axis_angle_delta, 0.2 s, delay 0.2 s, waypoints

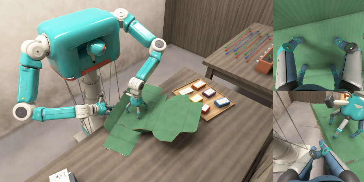R 315 -61 841, -4 85 -53, 79 -29 -53, 0, tips 0 19 111, 11 0 129, 0 21 130, -18 0 130. L 412 63 795, 0 0 -100, -84 55 0, 99, tips 0 56 123, 57 0 123, 0 -56 123, -58 0 123. Base. Camera 992 -467 1676, -55 50 -67, 69 73 -2

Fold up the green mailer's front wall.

right position: -5.0 0.6 0.0; rotation: 0.56 -0.83 -0.07 13.0; thumb: 0.0 0.1 0.0; index: 0.7 0.0 0.1; middle: 0.0 -0.3 -0.1; ring: 0.0 0.0 0.1
left position: -0.1 0.0 -0.2; rotation: 0.84 -0.31 -0.45 0.6; gripper: 9.9; thumb: 0.0 0.0 0.0; index: 0.1 0.0 0.0; middle: 0.0 0.0 0.0; ring: 0.2 0.0 0.0
base: 0.0 0.0 -0.1
